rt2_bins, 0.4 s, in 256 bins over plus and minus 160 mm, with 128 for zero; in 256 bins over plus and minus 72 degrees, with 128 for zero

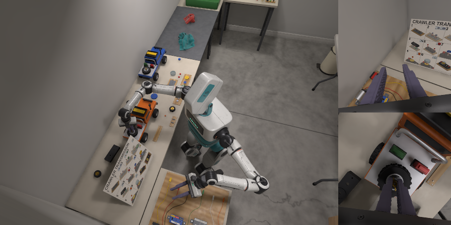R 540 -297 963, -1 0 -100, -91 42 0, 11. L 518 325 1123, 81 -26 -53, -31 -95 0, 40. Base. Camera 610 601 2441, -23 -50 -84, -86 51 -7

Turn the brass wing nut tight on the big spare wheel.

0 128 128 128 128 128 209 179 128 128 128 128 128 128 176 128 128 128
